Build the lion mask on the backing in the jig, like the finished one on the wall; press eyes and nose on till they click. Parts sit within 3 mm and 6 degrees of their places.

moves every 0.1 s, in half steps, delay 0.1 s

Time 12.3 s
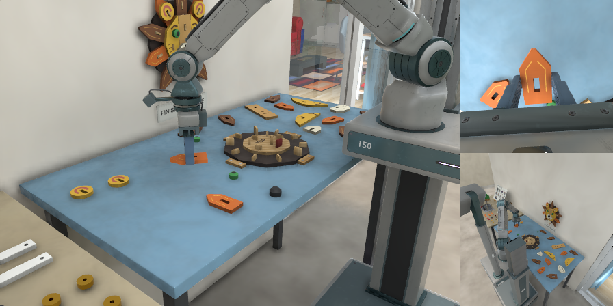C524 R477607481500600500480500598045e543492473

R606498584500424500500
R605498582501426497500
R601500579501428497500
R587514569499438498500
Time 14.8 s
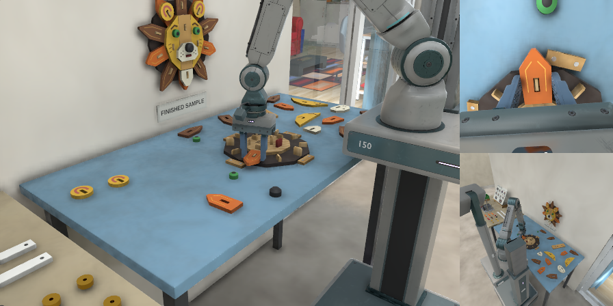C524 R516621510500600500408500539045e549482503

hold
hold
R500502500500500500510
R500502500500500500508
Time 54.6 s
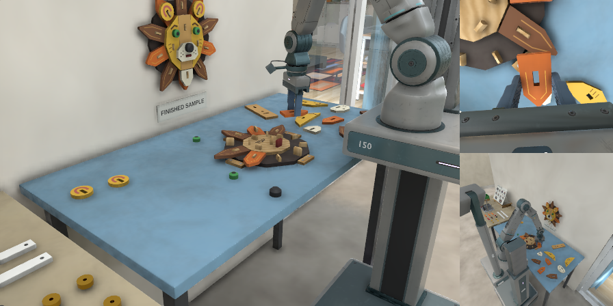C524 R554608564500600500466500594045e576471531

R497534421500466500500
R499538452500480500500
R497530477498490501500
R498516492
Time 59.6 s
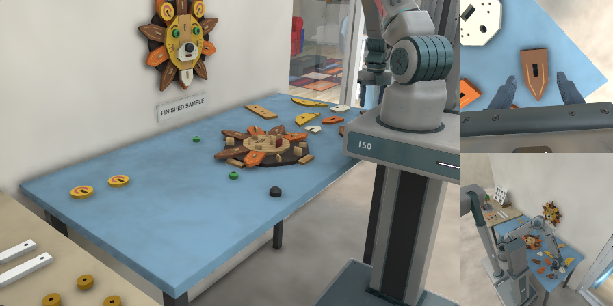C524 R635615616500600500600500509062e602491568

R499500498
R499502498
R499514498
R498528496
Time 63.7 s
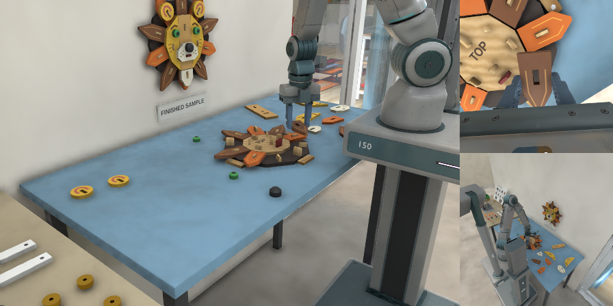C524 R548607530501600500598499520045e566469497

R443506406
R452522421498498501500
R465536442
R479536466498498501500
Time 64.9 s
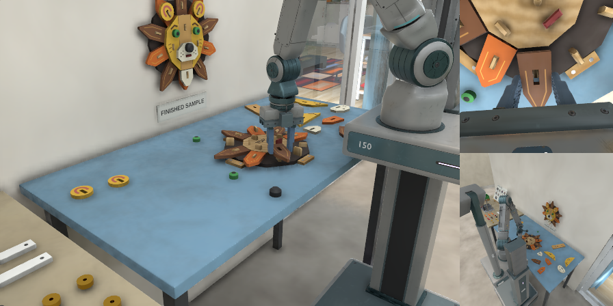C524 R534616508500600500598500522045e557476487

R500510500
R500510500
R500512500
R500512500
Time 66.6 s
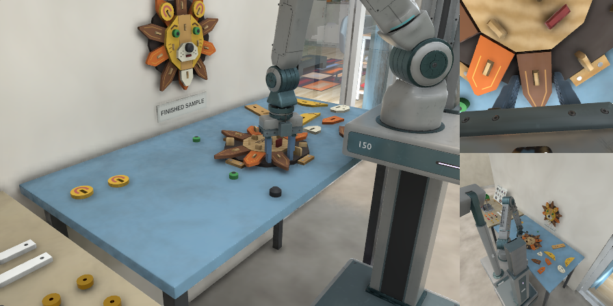C524 R534622508500600500598500522053e553479491

R503462505500504500500
R507442514501510502500
R516440532501520502509
R530456557500536500500
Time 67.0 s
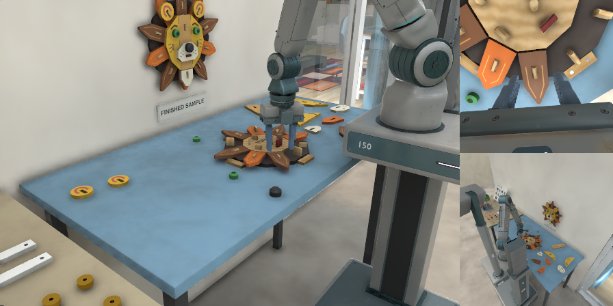C524 R536611512499600500599501514058e562472486

R542478577499552498500
R552492593500562500500
R563498596502568499500
R569500595502570499500
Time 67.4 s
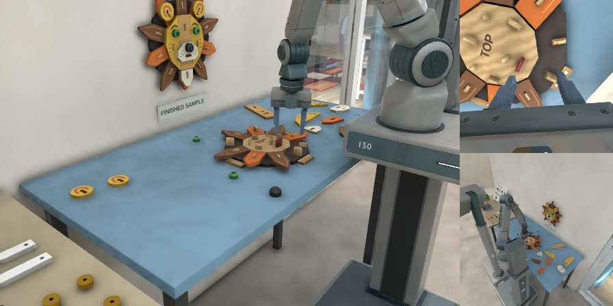C524 R547608530500600500596500471062e564471495

R572500592500570500500
R574500588500570500500
R577500585500570500500
R582500580502570499500
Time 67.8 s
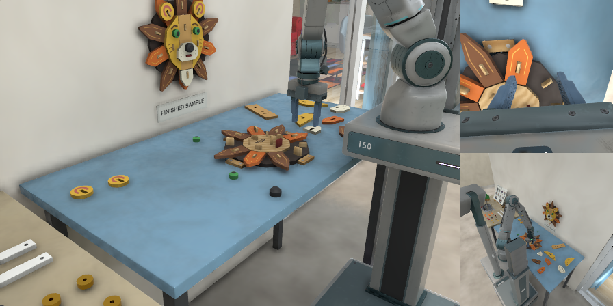C524 R562608549499600500568500426062e563472508

R587500578502570499500
R590500574500570500500
R593502572500570500500
R596500569502570499500
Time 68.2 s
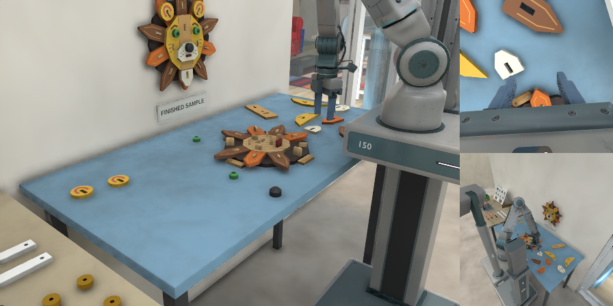C524 R579608563499600500528500404062e563475518

R601500564502568499500
R605500560500568500500
R608500556500568500500
R610502551500568500500
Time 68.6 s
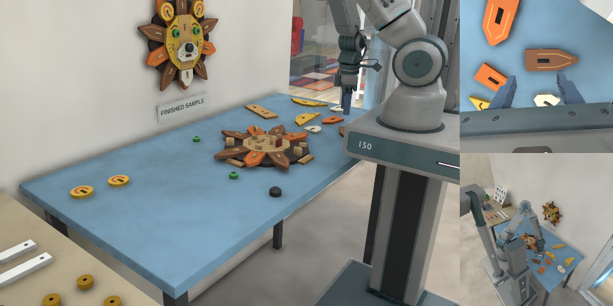C524 R601608577499600500476500403062e564480534

R601512542502562499500
R583528533502548499500
R555536522499532498500
R530534512499518498500
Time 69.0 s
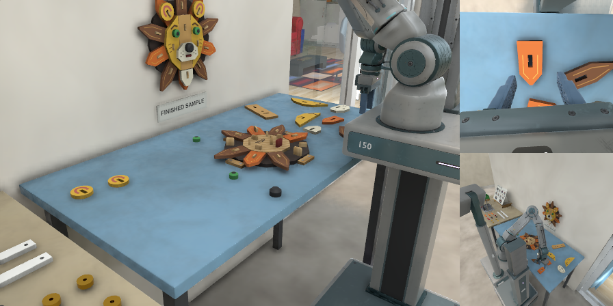C524 R621612586499600500439500421062e570489551

R512524505502508499500
R503510501
hold
hold
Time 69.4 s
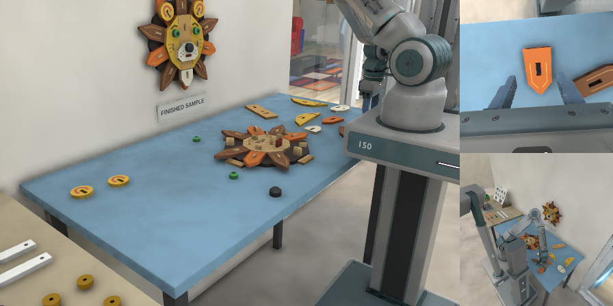C524 R623616587500600500434500424062e571493557

hold
R499512498e495512509
R498526496
R496536497
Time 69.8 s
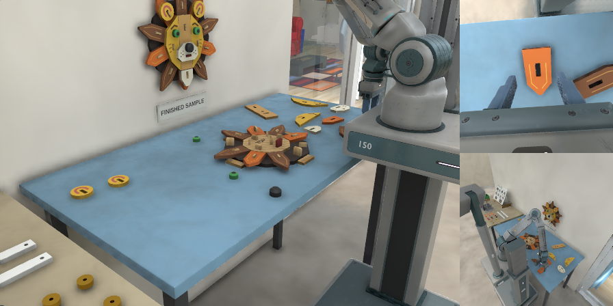C524 R623618587500600500435500424062e571494557

R496536495
R498526496500498500500
R499514498500498500460
R500506500500500500460
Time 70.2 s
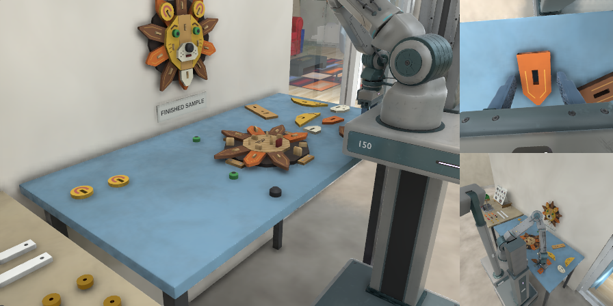C524 R622625586500600500435500424053e571499562

R500504500500500500460
R500502500500500500490
R500502500500500500490
R500502500500500500490
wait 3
R500490500
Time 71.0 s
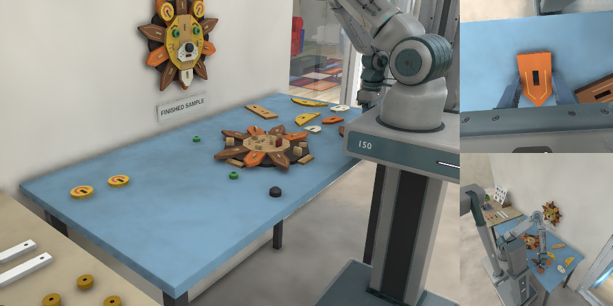C524 R622625586500600500435500424045e571499562

R497474499
R487450495500498500500
R473434491500496500500
R446432480500492500500
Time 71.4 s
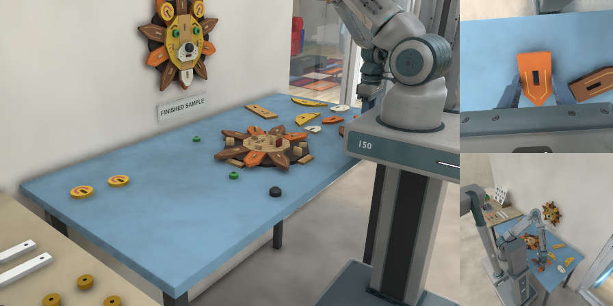C524 R620615585500600501436500423045e569492554

R421444472500488500500
R399466463500486500500
R384484459498484501500
R379496457498484501500
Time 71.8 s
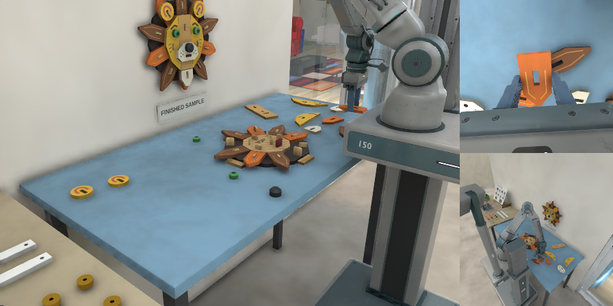C524 R599607578500600500444500417045e560483533

R378500455500484500500
R378500455500482500500
R378498455501482502500
R379500457501484502500
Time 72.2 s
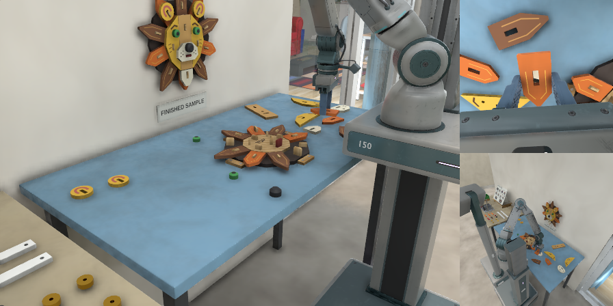C524 R576607569500600500454500411045e553482519

R380500456500484500500
R378500455498482501500
R377500453499482503500
R380500454501482502500
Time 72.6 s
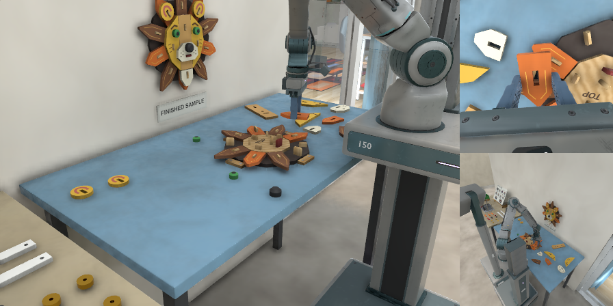C524 R547607558500600500467500406045e546485497

R378500455501484502500
R378500455500484500500
R380502456498482501500
R383502457498482501500
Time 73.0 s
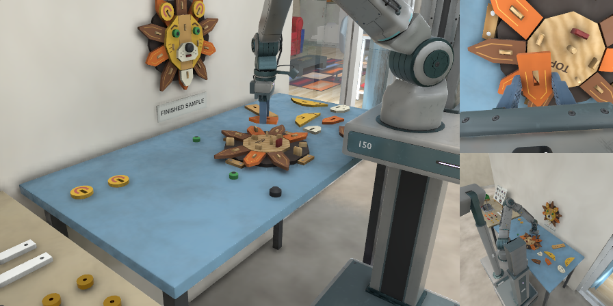C524 R521607549500600500479500402045e542491485

R388502459501484502500
R407512465501488502500
R431524474501490502500
R460526486498494501500
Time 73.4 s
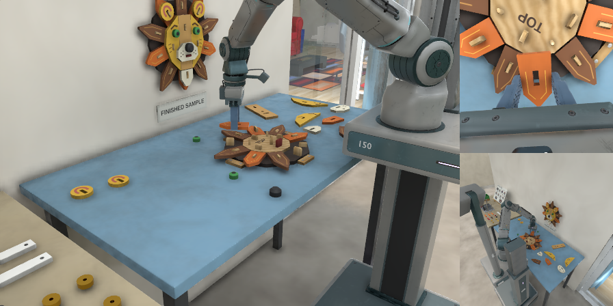C524 R502609542500600501488501401045e538497480

R481522494e486524498
R495512498
hold
R500500500
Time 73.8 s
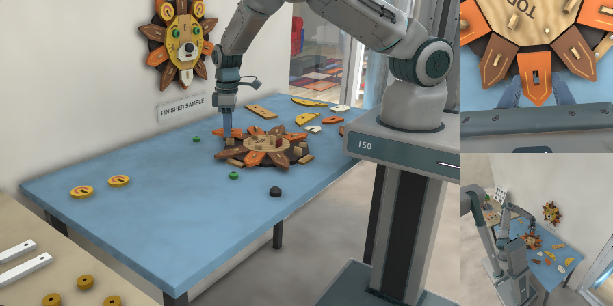C524 R498613540500600500490500401045e535502480

hold
hold
R502504499
R504510498
R502512499499500498500
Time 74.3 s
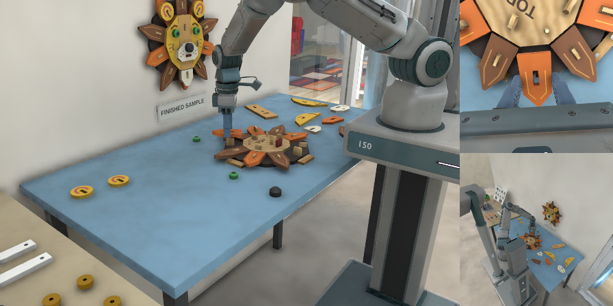C524 R499614540500600500490500401045e535502480

R500512500
R500512500
R500512500
R502516499
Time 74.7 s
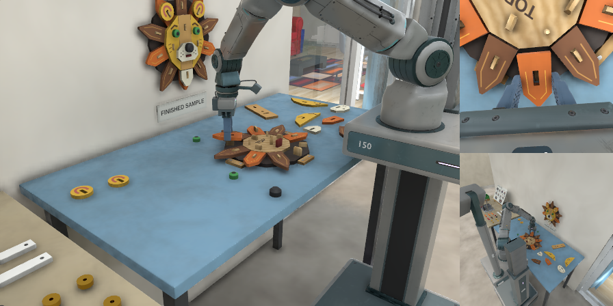C524 R499616540501600499490500401045e534503480

R502522499
R500524500
R501522502
R501514502
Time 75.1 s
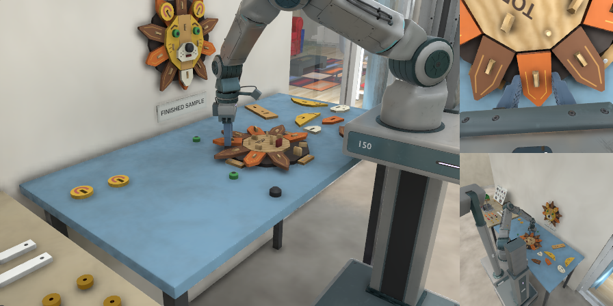C524 R499621540501600499490499401045e532507481

hold
hold
R500502500500500500510
R500502500500500500508
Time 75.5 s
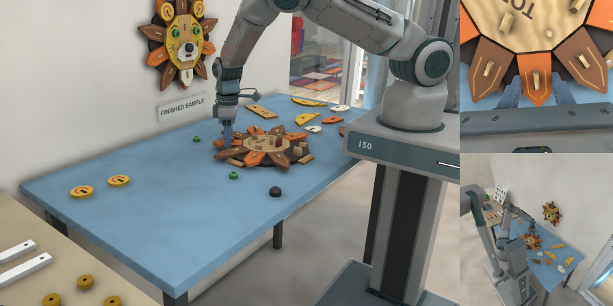C524 R499622540501600500490500401055e532507481

hold
hold
R500492500
R500480500
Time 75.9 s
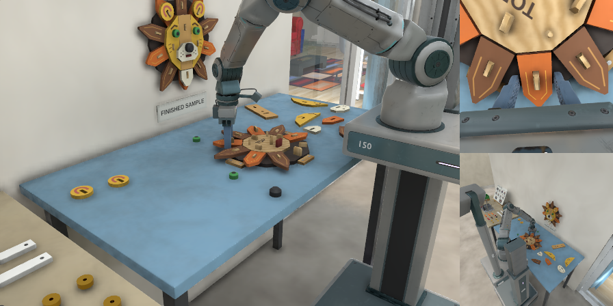C524 R499622540501600499490500401053e532507482

R504462503
R511444508500498500500
R527440523500496500509
R551454540500492500500
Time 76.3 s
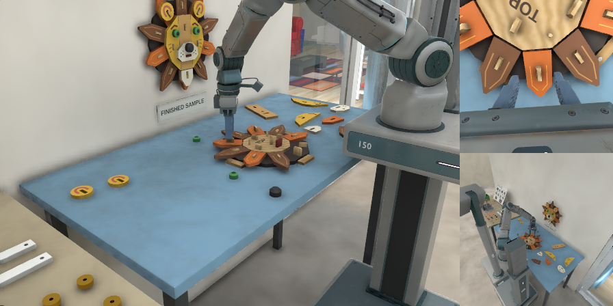C524 R500613541500600499491499400053e534502481

R573472558500490500500
R589488572500488500500
R599498579502486499500
R600500582502486499500
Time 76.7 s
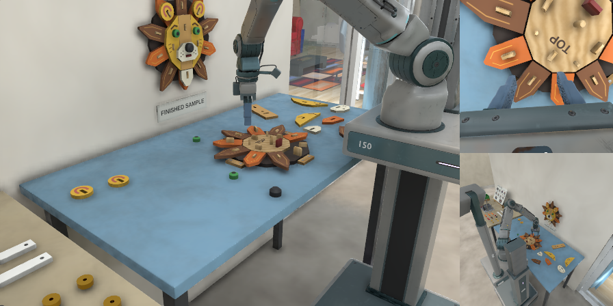C524 R520608557500600500500500400062e540492493

R600498580499486498500
R601498579499486498500
R602500581500486500500
R602500581500484500500
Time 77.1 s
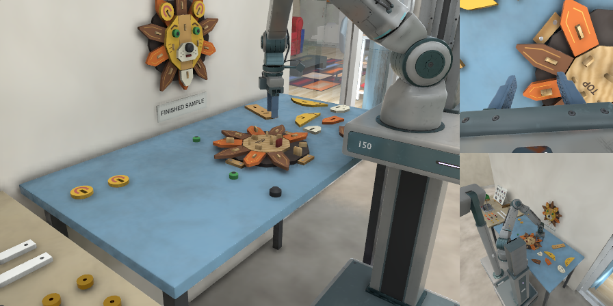C524 R541607574500600500511500401062e545488511

R602500581500484500500
R601500579502486499500
R601498579501486497500
R601498579499486498500e533512580
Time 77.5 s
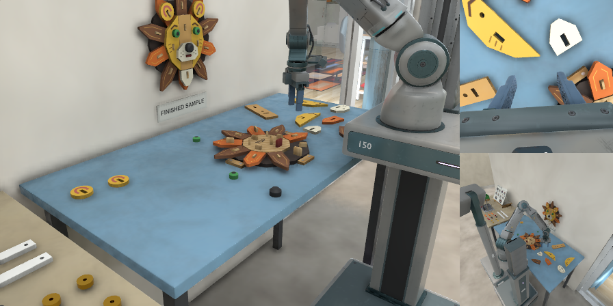C524 R563607591500600500522500403062e552488529

R600500580500486500500e537516580
R601500579500486500500
R601500579500486500500
R602500581500486500500
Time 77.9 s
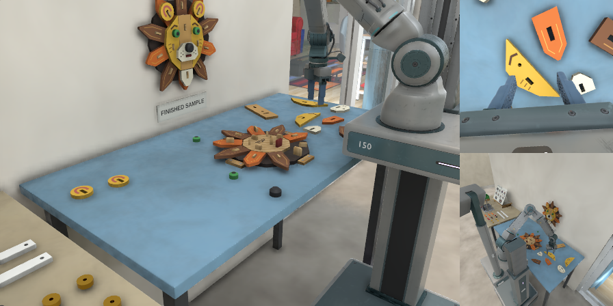C524 R585607609500600500533500406062e561492546

R601500579500486500500
R600500580502484499500
R600500580502484499500
R600500580500486500500
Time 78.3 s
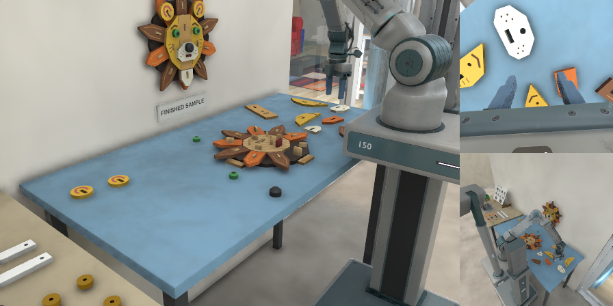C524 R604607624500600500542500409062e570496559

R601500579500486500500
R601502579501486502500
R594500574501486502500
R583500564502488499500
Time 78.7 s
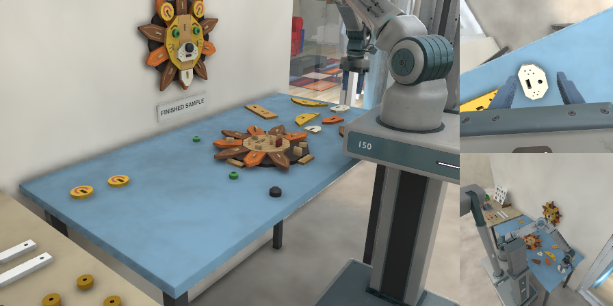C524 R628607643500600500553500415062e590508576

R562500550502492499500
R541500533502494499500
R522500518
R508500507
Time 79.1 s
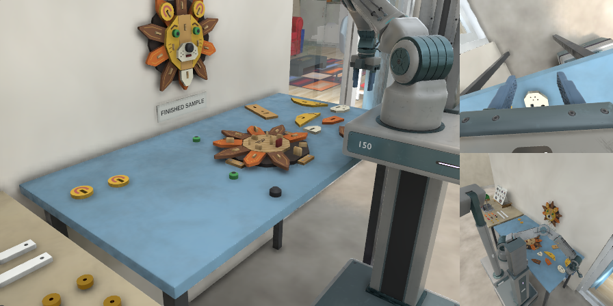C524 R638607651500600500557500418062e599513581

hold
hold
hold
B503500500
B512500500
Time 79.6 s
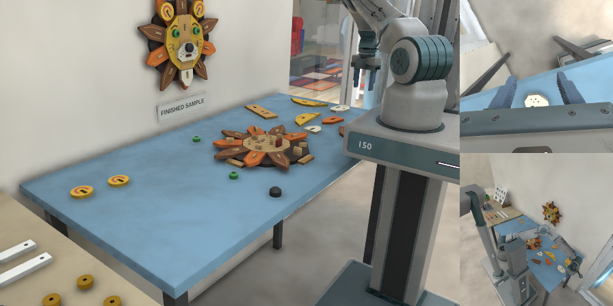C524 R638607651500600501557500418062e598514581

B525500500
B538500501
B548500502
B556500502
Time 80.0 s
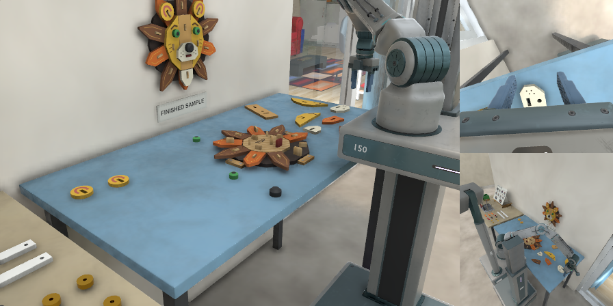C524 R631607642500600500556500417062e589514569

B562500502
B564500502
B563500502
B559500502
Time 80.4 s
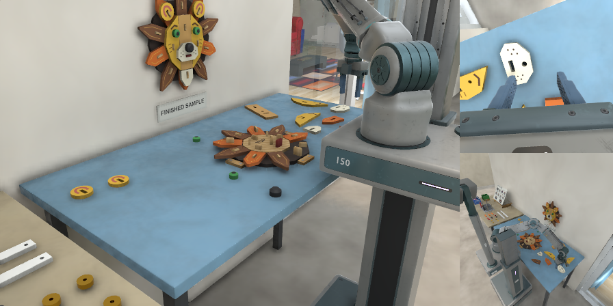C524 R615607625500600501557500418062e576514554

B553500501
B545500501
B534500500
B521500500
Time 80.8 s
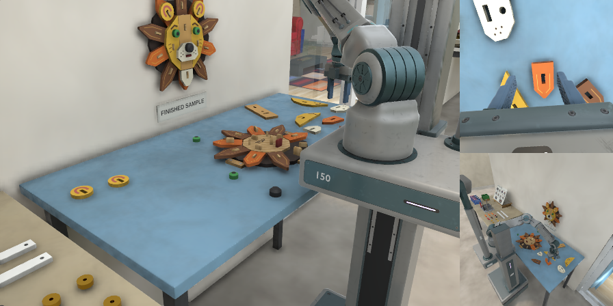C524 R598607605501600501557500418062e558514534

hold
hold
hold
hold
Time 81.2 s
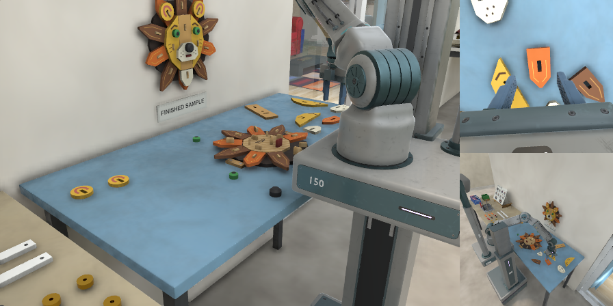C524 R596607603500600501557500418062e557514532

hold
hold
R497510495 B500500500
R495522489
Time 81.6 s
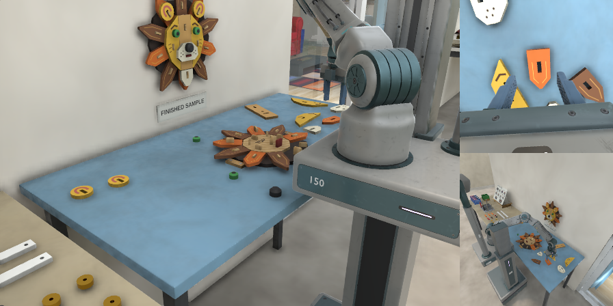C524 R596607603500600501557500418062e557514532

R494538487
R497550488498502501500
R498560492
R498562496
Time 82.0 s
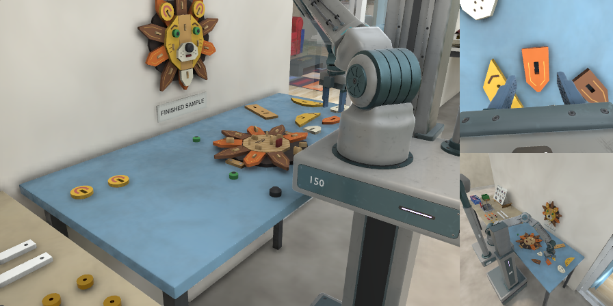C524 R595615601500600500557500418062e556516533

R500544500
R500520500500500500460
R500506500502500499460
R499504498502500499460
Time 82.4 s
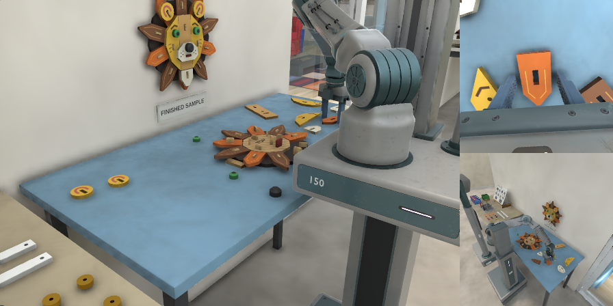C524 R595624600500600500557500418053e557521535

R500502500500500500490
R500504500500500500490
R500502500500500500490
hold
